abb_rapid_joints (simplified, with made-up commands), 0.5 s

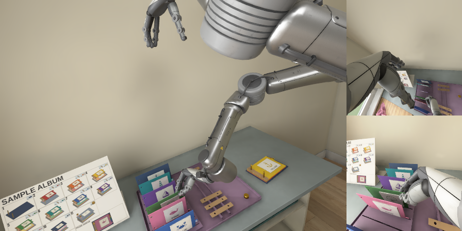R joints 90 1 -108 63 -143 61 -17, 709 175 111, 45 47 -76, 79 -61 8, 0, tips 17 43 134, 26 56 136, 6 57 135, -11 52 132. L joints 113 43 -58 79 80 -101 59, 691 77 706, 0 0 -100, -100 0 0, 104, tips 9 10 133, 25 -112 135, 6 -113 135, -11 -113 131. Torso joints 809. Base. Camera 379 609 690, 51 -77 -38, -86 -48 -18
T_ROB_R: MoveAbsJ [90.3,1.4,-107.7,62.6,-143.1,61.2,-17.5], v10, fine, tool0;
T_ROB_R: g_MoveTo 0.0;
T_ROB_R: Set_thumb [17.4,43.4,133.7];
T_ROB_R: Set_index [26.0,56.1,135.6];
T_ROB_R: Set_middle [6.4,57.1,135.1];
T_ROB_R: Set_ring [-11.4,51.8,131.7];
T_ROB_L: MoveAbsJ [113.1,43.0,-58.2,79.2,80.2,-101.1,59.1], v10, fine, tool0;
T_ROB_L: g_MoveTo 103.7;
T_ROB_L: Set_thumb [8.8,9.9,133.1];
T_ROB_L: Set_index [24.9,-112.4,134.9];
T_ROB_L: Set_middle [6.5,-112.6,135.3];
T_ROB_L: Set_ring [-11.3,-113.2,131.3];
Set_torso [808.7];
Set_base [0.0,0.0,0.0];

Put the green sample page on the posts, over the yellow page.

T_ROB_R: MoveAbsJ [99.8,9.1,-103.4,73.4,-135.7,64.3,-21.0], v200, fine, tool0;
T_ROB_R: Set_thumb [18.4,60.4,126.7];
T_ROB_R: Set_index [22.9,44.9,130.9];
T_ROB_R: Set_middle [5.7,52.3,132.6];
T_ROB_R: Set_ring [-11.4,51.7,131.7];
Set_base [0.0,0.1,0.0];
